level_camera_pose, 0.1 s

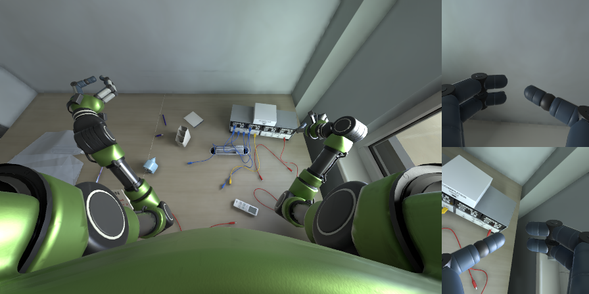R 434 586 454, 23 57 79, 80 -57 18, 25, tips 0 -21 130, 12 21 131, -12 20 131. L -422 341 455, 9 -13 99, -99 -11 8, 20, tips 0 19 129, 12 -18 130, -12 -18 130. Base. Head 0 62. Camera 1744, 0 88 47, 100 0 0
R608646364523557579580443518025t500500500i500500500m500500500 L394585364509487599401489508020t500500500i500500500m500500500 B500500500 E500500

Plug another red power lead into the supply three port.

R603665362519573566586455525024m500501500
